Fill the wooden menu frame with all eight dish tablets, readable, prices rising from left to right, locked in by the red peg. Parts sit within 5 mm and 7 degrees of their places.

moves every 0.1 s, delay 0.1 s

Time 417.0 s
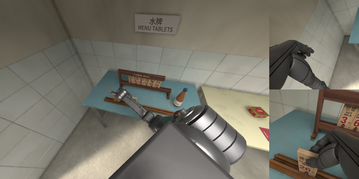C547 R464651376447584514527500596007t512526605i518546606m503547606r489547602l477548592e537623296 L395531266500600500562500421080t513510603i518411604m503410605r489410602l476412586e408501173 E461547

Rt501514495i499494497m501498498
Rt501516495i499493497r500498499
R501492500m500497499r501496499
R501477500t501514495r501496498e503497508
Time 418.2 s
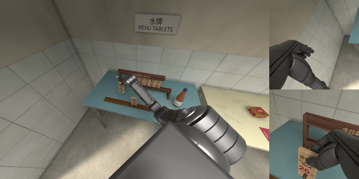C547 R482625388447584514525499597006t514528605i518547606m503546605r490545602l477542592e548617307 L395531266500600500562500421080t513510603i518411604m503410605r489410602l476412586e408501173 E461547

R571474498501499500500
R572477493501498500500
R573480492
R574483491501498499500e565479483
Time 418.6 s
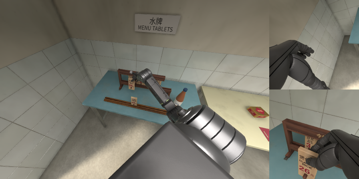C547 R505617387447583515523498597006t514528605i518547606m503546605r490545602l477542592e567614304 L394531266500600500562500421080t513510603i518411604m503410605r489410602l476412586e408501173 E461547

R575487491e564476479
R575490490501499499500e558477473
R575494490501499500500t498512496r500499499
R575498491501499500500
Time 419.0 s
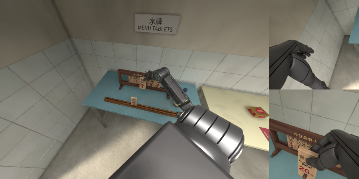C547 R531614384447583515522497598006t513528605i518547606m503546605r490545602l477542592e585608296 L394531266500600500562500421080t513510603i518411604m503410605r489410602l476412586e408501173 E461547

R576503491501499500500
R577507491
R577512491501499500500
R576517491
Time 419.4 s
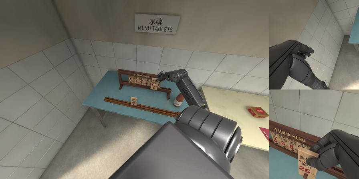C547 R552615382446583515520496598006t513528605i518547606m503547605r490546602l477542592e594605285 L394531266500600500562500421080t513510603i518411604m503410605r489410602l476412586e408501173 E461547

R571521497501499499500
R565524507502499499500
R553525523
R540526539
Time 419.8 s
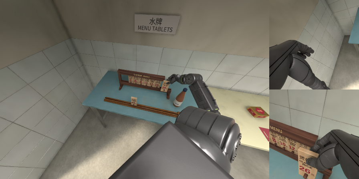C547 R573622383446583515519494598006t513528605i518547606m503547605r490546602l477542592e596603281 L394531266500600500562500421080t513510603i518411604m503410605r489410602l476412586e408501173 E461547

R526523546
R516519545
R509513534
R504507520
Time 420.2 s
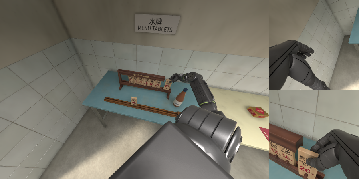C547 R580628396446583515518494598006t513528605i518547606m503547605r490546602l477542592e594600293 L394531266500600500562500421080t513510603i518411604m503410605r489410602l476412586e408501173 E461547

R502503509
hold
hold
hold
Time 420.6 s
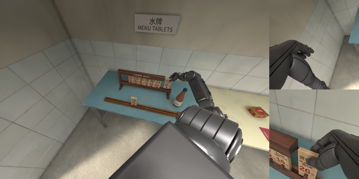C547 R581629399447583515519494598006t513528605i518547606m503547605r490546602l477542592e594600295 L394531266500600500562500421080t513510603i518411604m503410605r489410602l476412586e408501173 E461547

hold
hold
R499500499
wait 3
R499500499
R498501498501501500500
R496503497501503501500
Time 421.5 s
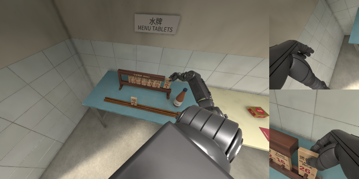C547 R580629399447583515519494598006t513528605i518547606m503547605r490546602l477542592e593600295 L394531266500600500562500421080t513510603i518411604m503410605r489410602l476412586e408501173 E461547

R496504497
R497504498
R498505499501501500500
R498506500
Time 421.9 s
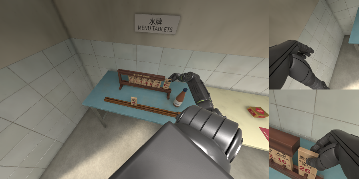C547 R579630399447583517522493597006t513528605i518547606m503547605r490546602l477542592e593601294 L394531266500600500562500421080t513510603i518411604m503410605r489410602l476412586e408501173 E461547

R498507500
R499508499
R499508499
R498507499
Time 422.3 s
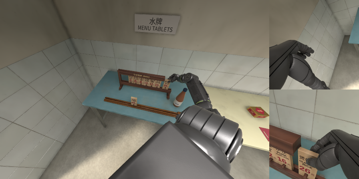C547 R579633399447583518522493597006t513528605i518547606m503547605r490546602l477542592e592602294 L394531266500600500562500421080t513510603i518411604m503410605r489410602l476412586e408501173 E461547

R496505500
R495503501
R494501502
R493500502
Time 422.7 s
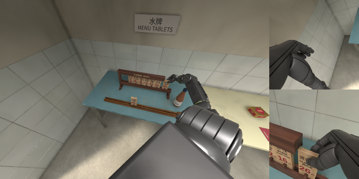C547 R577634399447583518522493597006t513528605i518547606m503547605r490546602l477542592e591603294 L394531266500600500562500421080t513510603i518411604m503410605r489410602l476412586e408501173 E461547

R493500502
R495500501
R497500500
hold
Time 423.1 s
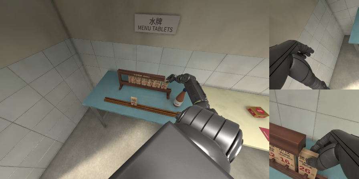C547 R575634400447583518522493597006t513528605i518547606m503547605r490546602l477542592e591603295 L394531266500600500562500421080t513510603i518411604m503410605r489410602l476412586e408501173 E461547

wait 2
R499500500t499507498i500495498m500498499r500499499
R497500500t500501500i500499500m500499500r500499500
Rt500499500i500501500m500501500r500501500l500501500
R497501500t500499500i500502500m500502500r500502500l500502500
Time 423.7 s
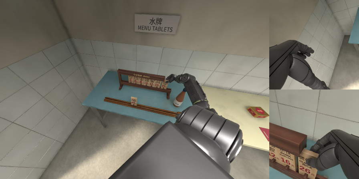C547 R575634400447583518522493597008t513527605i518548607m503547606r489546602l477542592e591603295 L394531266500600500562500421080t513510603i518411604m503410605r489410602l476412586e408501173 E461547

R500501498t500499500i500502500m500503500r500503500l500503500
R503502497499501499500t500498500i500503500m500503500r500503500l500504500
R510507494497504497500t500494500i500509500m500508500r500509500l500510500
R516512493495509493500i500508499m500508500r500509500l500513500
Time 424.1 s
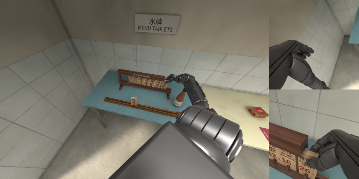C547 R575634400447583518522493597012t513525605i518550606m503550605r489549602l477546592e591603295 L394531266500600500562500421080t513510603i518411604m503410605r489410602l476412586e408501173 E461547

R520515492493513490500t500497500
R520515492492515488500l500507500
R517513492492516488500
R513511493492517487500m501500500
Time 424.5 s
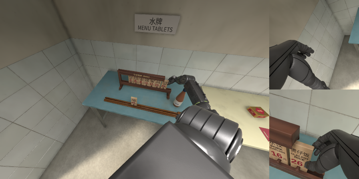C547 R581638398458589518535497594023t513521605i518557605m503557605r489557602l477558592e592603293 L394531266500600500562500421080t513510603i518411604m503410605r489410602l476412586e408501173 E461547

R507513492491517487500
R502516492492516487500i499499500
R496521491494512491500e494507500
R490523491
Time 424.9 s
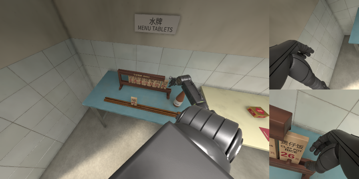C547 R584643395474595515551500586023t513521605i518557605m504557605r489557602l477559592e590605293 L394531266500600500562500421080t513510603i518411604m503410605r489410602l476412586e408501173 E461547

R483519495500502501500
R475513499504497507500
R470508504507494512500
R468506506508492515500
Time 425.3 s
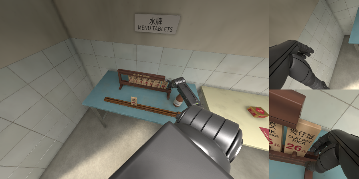C547 R578648394473595516553500585023t513521605i517557605m504557605r489557602l477559592e588608292 L394531266500600500562500421080t513510603i518411604m503410605r489410602l476412586e408501173 E461547

R469504507509491517500i501500500
R472503507509491516500
R480503505507494512500
hold
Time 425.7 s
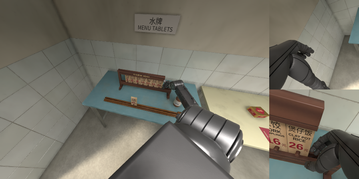C547 R567650397454586522544500590023t513521605i518557605m504557605r489557602l477559592e585610291 L394531266500600500562500421080t513510603i518411604m503410605r489410602l476412586e408501173 E461547

hold
hold
hold
R504492486
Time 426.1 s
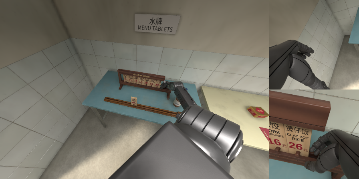C547 R566650397452585523543500590023t513521605i518557605m504557605r489557602l477559592e585610291 L394531266500600500562500421080t513510603i518411604m503410605r489410602l476412586e408501173 E461547

R506484472500499500500
R499475457500496500500
R486471450500492501500
R467474452500490501500
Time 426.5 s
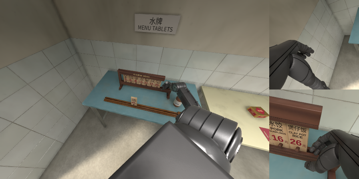C547 R566643387452585521540500592023t513521605i518557605m504557605r489557602l477559592e590610281 L394531266500600500562500421080t513510603i518411604m503410605r489410602l476412586e408501173 E461547

R450480458500490501500
R437488468500491501500
R430494475500493501500e484513495
R427497479500494501500e478516502
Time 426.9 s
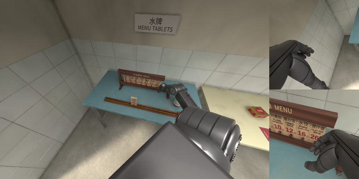C547 R548638375449585517531500595023t513521605i518557605m504557605r489557602l477559592e588613275 L394531266500600500562500421080t513510603i518411604m503410605r489410602l476412586e408501173 E461547

R426498481500495501500
R426498482500496501500
R426499482500497501500
R429500483
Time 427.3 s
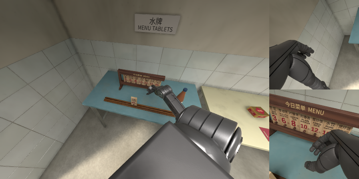C547 R522637369448584514527500596023t513521605i518557605m504557605r489557602l477559592e578619277 L394531266500600500562500421080t513510603i518411604m503410605r489410602l476412586e408501173 E461547

R434504484
R448515487
R462528490
R479536494
